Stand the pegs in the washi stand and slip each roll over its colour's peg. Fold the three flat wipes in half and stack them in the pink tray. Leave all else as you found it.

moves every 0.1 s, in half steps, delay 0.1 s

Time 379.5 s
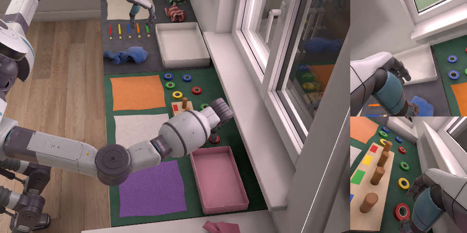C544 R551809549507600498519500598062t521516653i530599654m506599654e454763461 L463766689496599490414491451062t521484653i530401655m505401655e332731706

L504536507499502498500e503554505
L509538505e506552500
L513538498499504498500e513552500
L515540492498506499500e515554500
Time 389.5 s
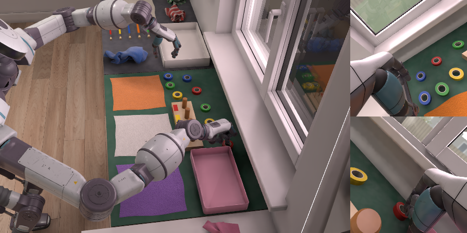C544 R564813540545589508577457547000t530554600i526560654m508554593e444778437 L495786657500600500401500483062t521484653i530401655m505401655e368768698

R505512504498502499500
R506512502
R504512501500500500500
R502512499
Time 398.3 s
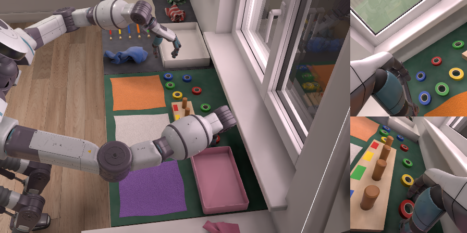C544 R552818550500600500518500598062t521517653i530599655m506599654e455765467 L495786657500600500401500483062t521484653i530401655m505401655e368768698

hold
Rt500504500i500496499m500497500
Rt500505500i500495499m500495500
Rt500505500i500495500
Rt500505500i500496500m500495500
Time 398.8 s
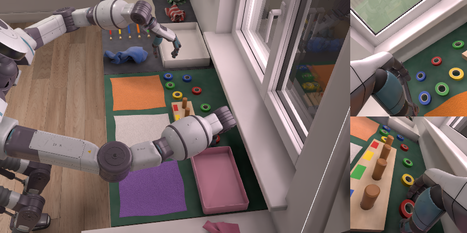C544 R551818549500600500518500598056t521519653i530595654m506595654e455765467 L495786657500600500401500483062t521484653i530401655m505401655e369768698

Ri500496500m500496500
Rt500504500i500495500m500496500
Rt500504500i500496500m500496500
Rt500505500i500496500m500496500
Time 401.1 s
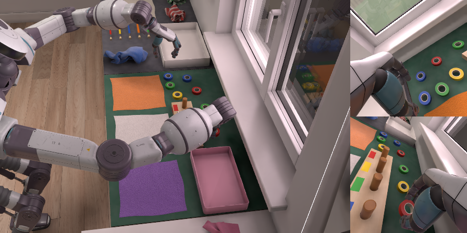C544 R549803551501600499523500597039t521527653i530586655m506586654e455757461 L495786657500600500401500483062t521484653i530401655m505401655e368768698

R455448538500524500500
R457462545500528500500
R459478550502532501500e499476483
R464490556502532499500e500476492
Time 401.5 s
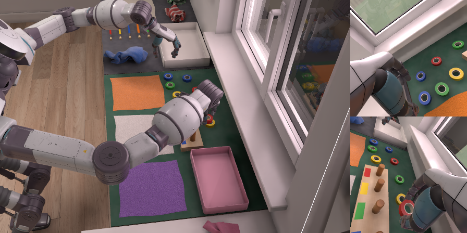C544 R539793560500600499541501591039t521527653i530586655m506586654e454752455 L495786657500600500401500483062t521484653i530401655m505401655e368768698

R466496557502532499500
R465500558502534501500
R467498559502534501500
R467500559501534498500
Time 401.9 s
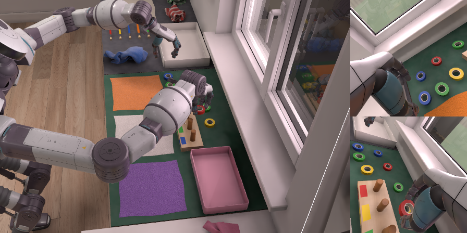C544 R532792572500600500563500578039t521527653i530586655m506586654e455748457 L495786657500600500401500483062t521484653i530401655m505401655e369768698

R468498557501534498500e507478531
R465498558501534498500e507476538
R465498558501534498500
R468500555500532500500
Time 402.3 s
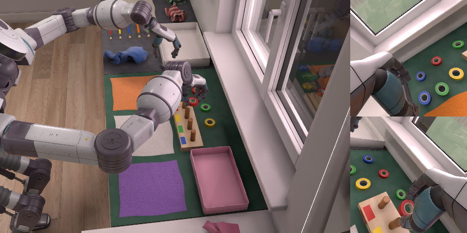C544 R525792585501600500580499559039t521527653i530586655m506586654e457744465 L495786657500600500401500483062t521484653i530401655m505401655e369768698

R473500548500528500500
R478504539501524498500
R486512525499516498500
R495518511
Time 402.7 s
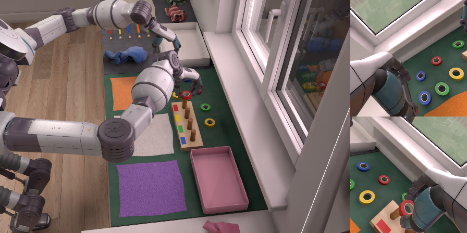C544 R519793594502600501591498542039t521527653i530586655m506586654e457744474 L495786657500600500401500483062t521484653i530401655m505401655e369768698

R499518504
hold
hold
hold
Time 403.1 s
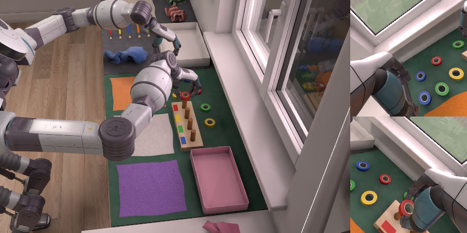C544 R519796595502600500591498541039t521527653i530586655m506586654e457745475 L495786657500600500401500483062t521484653i530401655m505401655e369768698

hold
R501504498501500502500e499498496
R501508496503500503500e499502491
R501512496e499506491
R500512500502500501500
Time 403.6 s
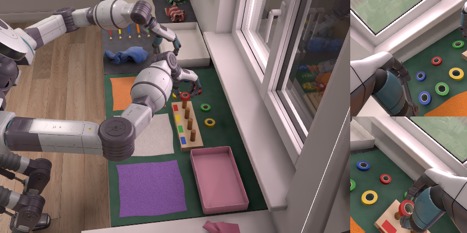C544 R519797595501600501591499541039t521527653i530586655m506586654e457745474 L495786657500600500401500483062t521484653i530401655m505401655e368768698

R499514502
R500514500
R498518499
R500520500
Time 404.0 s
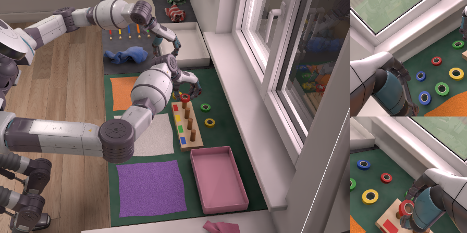C544 R519800595501600502591499541039t521527653i530586655m506586654e457747473 L495786657500600500401500483062t521484653i530401655m505401655e368768698

R500524500
R500526500
R500528500
R500528500
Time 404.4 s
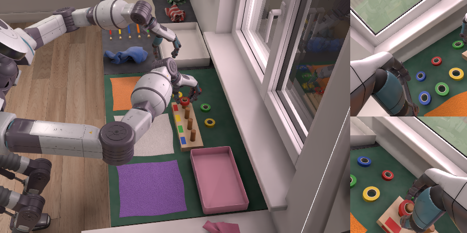C544 R519805595500600502591499541039t521527653i530586655m506586654e457751474 L495786657500600500401500483062t521484653i530401655m505401655e368768698

R500524500e500506500
R500518500
R500514500
R498512499
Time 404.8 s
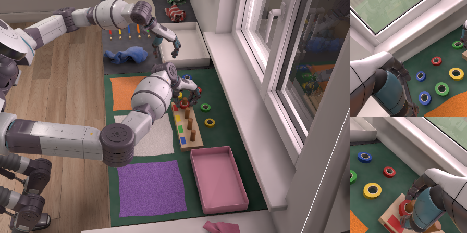C544 R519810595500600502591499541039t521527653i530586655m506586654e457752474 L495786657500600500401500483062t521484653i530401655m505401655e369768698

R500506500
hold
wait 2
Rt500507499i500495499m500497499
Rt499500500i500499500m500499500
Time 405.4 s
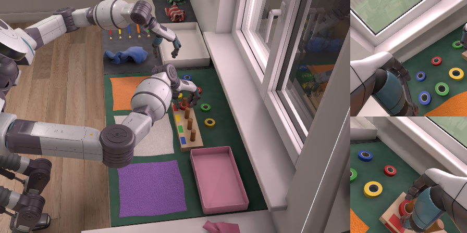C544 R519811595501600502591499541039t521527653i530587655m506586654e457753474 L495786657500600500401500483062t521484653i530401655m505401655e369768698

Rt500499500i500501500m500501500
hold
Rt501500500i500501500m500502500
Ri500501500
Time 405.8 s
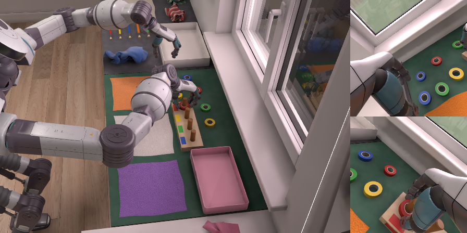C544 R519811595501600502591499541043t521524653i530588655m505587654e457753474 L495786657500600500401500483062t521484653i530401655m505401655e369768698

Rt500496500i500506500m500505500
Rt500492500i500510500m500509500
Rt500492500i500509500m500510500
Rt500496500
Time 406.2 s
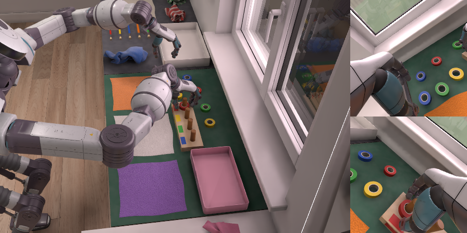C544 R519811595501600502591499541059t521518654i530597655m505596655e457753474 L495786657500600500401500483062t521484653i530401655m505401655e369768698

hold
hold
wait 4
R500490500
R500478500
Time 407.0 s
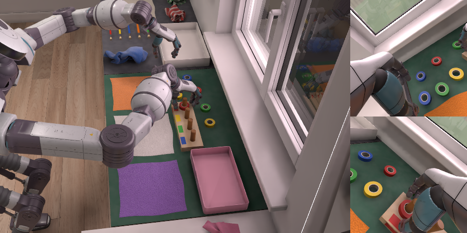C544 R519810595500600502591499541062t521517653i530599655m505599655e457753474 L495786657500600500401500483062t521484653i530401655m505401655e369768698

R500462500
R500450500 L500500500
R501434498e501462498
R503430497500498500500e501456498
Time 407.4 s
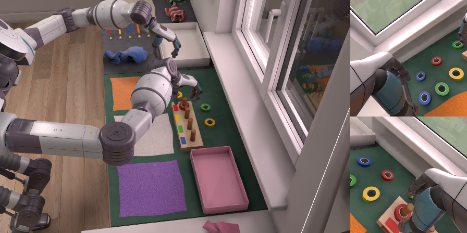C544 R519800595501600502591499541062t521517653i530599655m505599655e457748473 L495787657500600500401500483062t521484653i530401655m505401655e368768698

R511444491500488500500
R518472482500476500500
R526490477500468500500
R529498473499466502500
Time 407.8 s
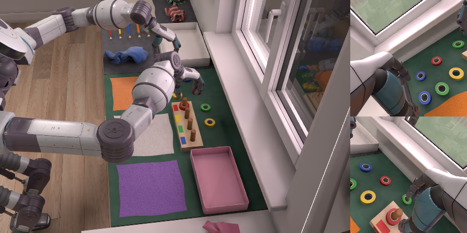C544 R522792592501600501584499555062t521517653i530599655m505599655e457744470 L495786657500600500401500483062t521484653i530401655m505401655e368768698

R529500473499466502500
R529500473500466500500
R528504475500466500500
R528502475500466500500e500508494
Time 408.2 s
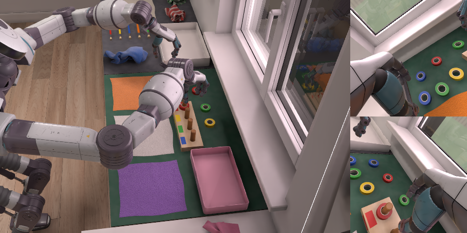C544 R528792586500600501567499574062t521517653i530599655m505599655e457748467 L495786657500600500401500483062t521484653i530401655m505401655e368768698

R529502473500466500500
R527502473500466500500
R527502475500466500500
R526506477500466500500
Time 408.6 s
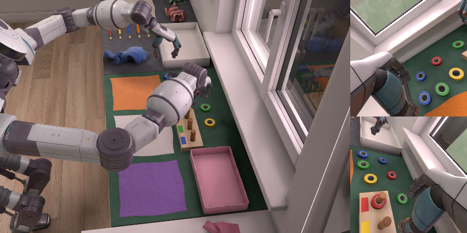C544 R534792580500600501546499589062t521517653i530599655m505599655e457751467 L495786657500600500401500483062t521484653i530401655m505401655e369768698

R530512478499468502500
R534520479499472502500
R539540483498478499500
R540558485498486499500
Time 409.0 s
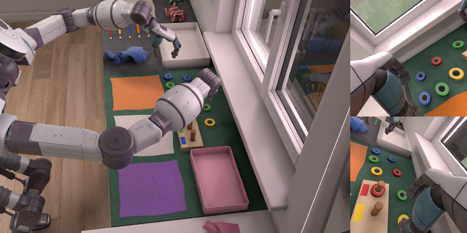C544 R542797576500600500526500597062t521517653i530599655m505599655e457755474 L495786657500600500401500483062t521484653i530401655m505401655e369768698

R534560492500492500500e500520540
R525554495500494500500e499512531
R513538498e499512518
R506526500499500498500
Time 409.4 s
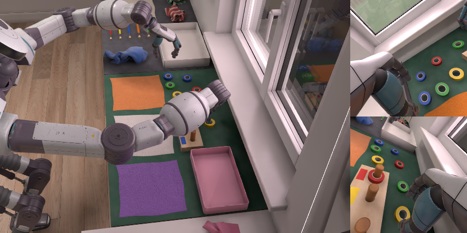C544 R547808575499600501521500598062t521517653i530599655m505599655e457759481 L495787657500600500401500483062t521484653i530401655m505401655e369768698

R502514501
hold
hold
hold
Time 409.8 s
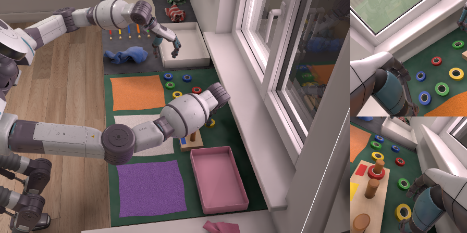C544 R548810575500600500521500598062t521517653i530599655m505599655e456760481 L495786657500600500401500483062t521484653i530401655m505401655e369768698

R500508500
R500516500500502500500
R500520500
R500518500
R500518500
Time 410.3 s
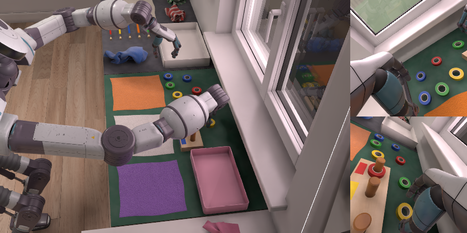C544 R548813575500600500522500598062t521517653i530599655m505599655e456762481 L495787657500600500401500483062t521484653i530401655m505401655e369768698

R500518500
R500518500
R500516500
R500510500
